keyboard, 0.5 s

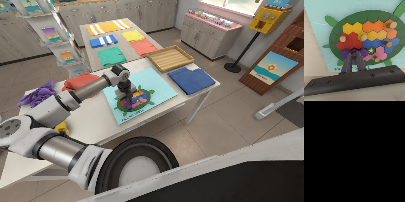R -146 525 382, 0 100 0, 76 0 65, 14. Camera 579, 0 81 59, 100 0 0

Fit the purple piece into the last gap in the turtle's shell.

> f4 w1 x14
